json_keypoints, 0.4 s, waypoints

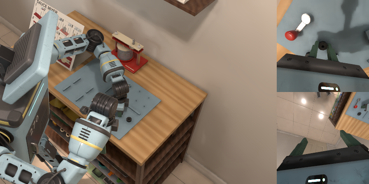R 418 -112 398, 0 1 -100, 0 100 1, 110. L 399 279 22, 0 0 -100, -5 100 0, 28. Base. Camera 582 -729 1450, -6 63 -77, 99 15 5
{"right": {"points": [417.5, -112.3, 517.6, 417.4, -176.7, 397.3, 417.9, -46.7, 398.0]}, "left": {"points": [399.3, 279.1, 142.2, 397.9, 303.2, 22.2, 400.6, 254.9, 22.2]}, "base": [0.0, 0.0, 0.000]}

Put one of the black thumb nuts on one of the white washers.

{"left": {"points": [394.0, 300.3, 192.4, 390.7, 319.7, 72.4, 397.8, 280.9, 72.4]}, "base": [-0.2, 0.1, 0.000]}
